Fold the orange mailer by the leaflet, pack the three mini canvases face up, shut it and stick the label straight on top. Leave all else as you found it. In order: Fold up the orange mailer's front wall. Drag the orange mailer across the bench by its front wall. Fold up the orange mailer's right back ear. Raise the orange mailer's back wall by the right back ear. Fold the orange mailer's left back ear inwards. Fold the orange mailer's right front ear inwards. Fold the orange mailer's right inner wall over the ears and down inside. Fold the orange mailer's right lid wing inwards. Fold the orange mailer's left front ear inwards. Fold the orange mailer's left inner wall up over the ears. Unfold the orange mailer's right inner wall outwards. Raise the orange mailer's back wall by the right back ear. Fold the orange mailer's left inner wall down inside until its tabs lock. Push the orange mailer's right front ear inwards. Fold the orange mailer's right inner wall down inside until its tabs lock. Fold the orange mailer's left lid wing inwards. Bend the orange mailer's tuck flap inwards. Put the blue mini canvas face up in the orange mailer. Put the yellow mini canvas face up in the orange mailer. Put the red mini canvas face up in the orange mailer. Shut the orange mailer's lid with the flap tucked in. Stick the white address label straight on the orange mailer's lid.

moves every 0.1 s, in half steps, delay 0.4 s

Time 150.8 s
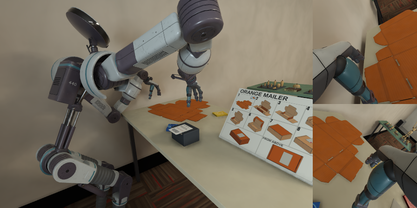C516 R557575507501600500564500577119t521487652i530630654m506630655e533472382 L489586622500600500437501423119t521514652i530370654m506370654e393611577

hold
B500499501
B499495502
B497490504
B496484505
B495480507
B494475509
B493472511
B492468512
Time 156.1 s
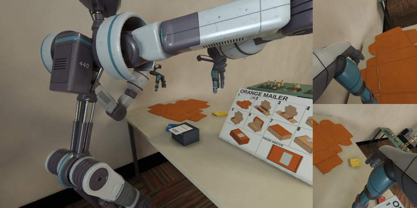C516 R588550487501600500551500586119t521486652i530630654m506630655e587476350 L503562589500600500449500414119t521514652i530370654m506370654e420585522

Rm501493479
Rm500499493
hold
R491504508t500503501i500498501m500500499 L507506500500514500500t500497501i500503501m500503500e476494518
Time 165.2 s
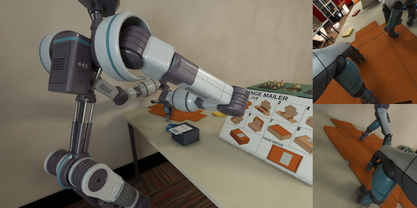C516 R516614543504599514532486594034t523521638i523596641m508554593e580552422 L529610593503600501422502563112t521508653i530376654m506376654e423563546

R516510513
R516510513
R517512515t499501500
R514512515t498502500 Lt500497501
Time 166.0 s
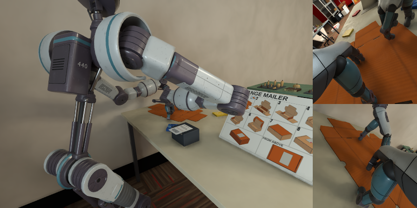C516 R519613545504599513532486594037t525518640i523596641m508554593e581551423 L529610593503600500422502563112t521508653i530376654m506376654e424563546

R511490510513500494500t495506498
R516474513527500490500
R519462514533500488500t496506497
R520460516533500488500t496507497e501504466
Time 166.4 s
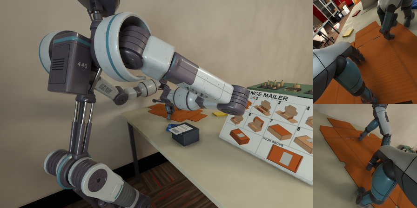C516 R519613545504599513532487594037t525518640i523596641m508554593e581551423 L529610593503600500422502563112t521508653i530376654m506376655e423563546

R526464519533508488500t495508496e496510472 Lm500491501
R524472515531514489500t501500500 Lm501491501
R522476515530516487500t503497501 L496558498
R522480515527516487500
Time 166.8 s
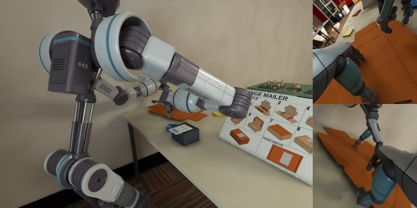C516 R521606546510595529531469590035t523520639i523596641m508554593e581553418 L529610593503600501422502562111t521507653i530376654m504376655e424563546

R524488518522516490500 Lm501491501
R529492522514518493500
R529498526507518496500e485516522 Lt500499501
R530502528502518499500e488512529 Lm502491501
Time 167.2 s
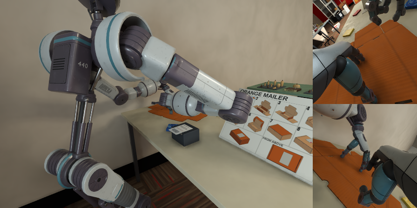C516 R526598549522585547535448578033t522522638i523596641m508554593e579556413 L529610593503600501422502562111t522507654i530376654m505376655e423562546

R534506530497520502500e489510534
R534510530492520505500
R535510532488520508500 Lt499500500
R534514530485520510500
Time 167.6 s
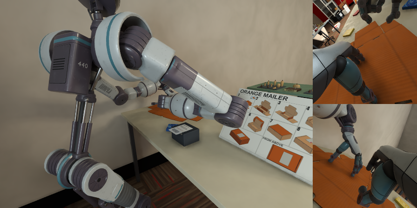C516 R531595553531580552541440568034t523521639i523596641m508554593e575561415 L529610593503600501421502562111t522507654i530376654m505376655e423563545

R536516529484520513500 Lt499500499
R536520529481518515500
R532524527480518518500e492500539 Lt499500499
R528528525482516516500e491498537
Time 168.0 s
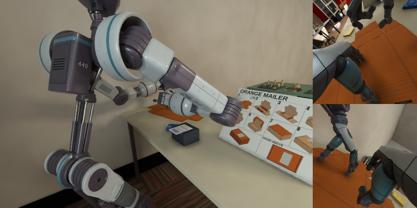C516 R537597557534584543553445565034t523521639i523596641m508554593e573563421 L529610593504600501421502562111t522507654i530376654m505376655e423563545

R525530520484512515500e493498526 Lm502491500
R519528518485506514500
R513520513490502511500
hold
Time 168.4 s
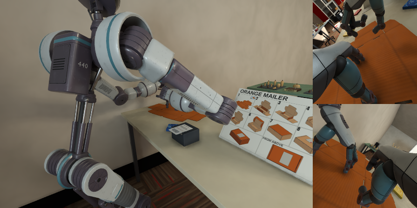C516 R543600561529592528567460563034t523521639i523596641m508554593e570564429 L529610593503600501421502562112t521508653i530376654m505376655e423563545

Lm502492501
Lt499499501
hold
Lm502492502
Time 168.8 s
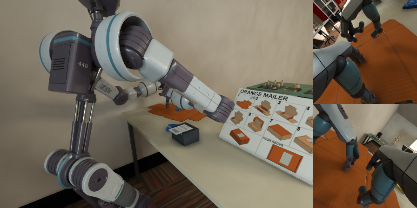C516 R546604563522596519572471563034t523521639i523596641m508554593e569563434 L530610594503600501421502561112t522508653i530376654m506376654e423563545

hold
hold
hold
hold
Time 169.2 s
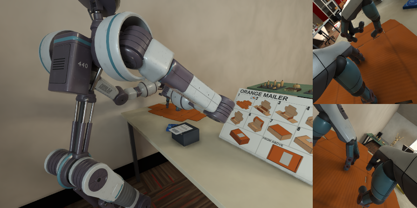C516 R546604563522596519572471563034t523521639i523596641m508554593e569563433 L530610593503600501421502561112t522508653i530376654m506376654e423563545

Lm502491501
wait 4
R506510506
Lt498500499
hold
hold
hold
R482504495497486502500 Lm502491501
R461500485493472504500
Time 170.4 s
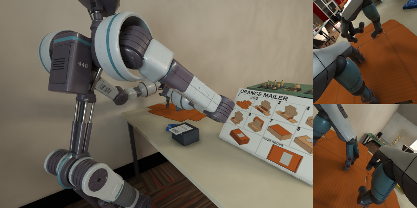C516 R546604563522596519572471563034t523521639i523596641m508554593e569564433 L530610593503600501421502561112t522508653i530376654m506376654e423563545

R441496472492466505500
R429494465490466507500e522484476
R425498458490466507500e521484477 Lt498498501
R426500460490466507500e518486476 Lm501491501
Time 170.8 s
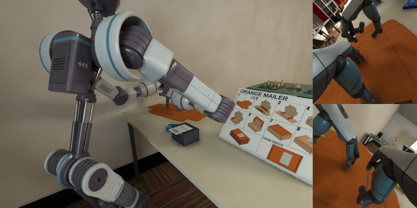C516 R544604562521596519570471565034t523521639i523596641m508554593e570563432 L530610594503600501421502561113t522509652i530376654m506376654e423563545

R434510462491466508500e516486473
R445516467491466508500
R461520473491472508500
R472518483493480507500
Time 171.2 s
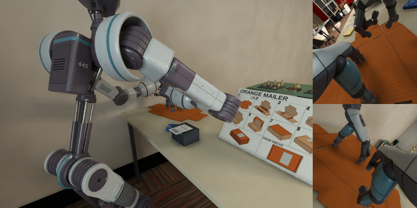C516 R530602554514597518553478582034t523521639i523596641m508554593e574560427 L530610593503600501421502561112t521508653i530376654m506376654e423563545

R487512494
R499508503498496501500 Lm502491501
hold
hold
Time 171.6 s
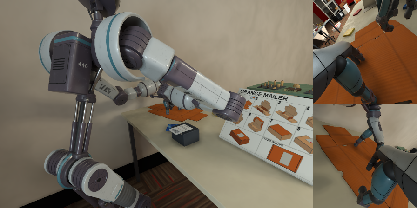C516 R517604546507599515534484593034t523521639i523596641m508554593e577558422 L530610593503600501421502561112t521508653i530376654m506376654e423563545

R503514505
R503524505
R504532507
R505536508
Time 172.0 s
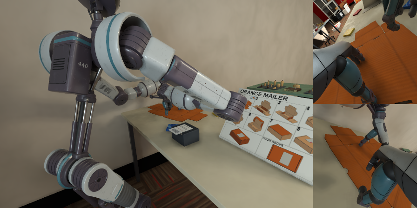C516 R515604545505599514530486594034t523521639i523596641m508554593e577557421 L530610593503600501421502561112t521508653i530376654m506376654e423563545

R504534507e496506498
R503530505e499504498
R505524504 Lt499498500
R503520505
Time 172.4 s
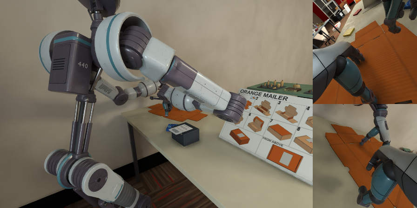C516 R515608545505599513530486594034t523521639i523596641m508554593e576559421 L530610593503600501421502561112t521508653i530376654m506376654e423563545

R504514507
hold
hold
Lt499497501
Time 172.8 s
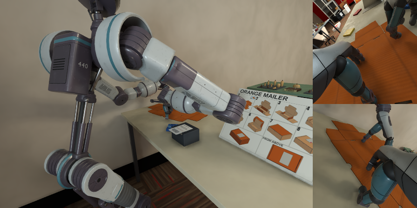C516 R515613545505599513530486594034t523521639i523596641m508554593e576560420 L530610593503600501421502561112t521508653i530376654m506376654e423563546

Lt499496501
R503510505t500499501
R503512505 Lt499496501
hold
L496558498t499496501
L496558498497504507500
hold
R504512507t501498501 Lm502492502
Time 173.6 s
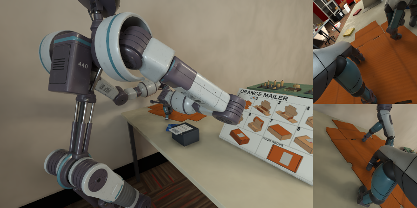C516 R515614545505599513530486594033t523521638i523596641m508554593e575560420 L529610594503600501421502561112t521507653i530376654m506375654e423563546

R508512509
R512510511t501497501
R513510513 Lm502493501
R514510515
R514510515 Lt499498500
R514510515t499500501
R513510513
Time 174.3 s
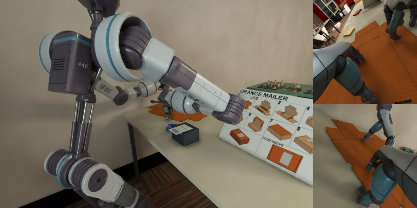C516 R516614545505599513530486594035t524520638i523596641m508554593e575560421 L529610594504600501421502561111t521507654i530376654m506375655e423563546

R513510513
Rt498501501
Rt498502500
Rt497503500 Lt499497501
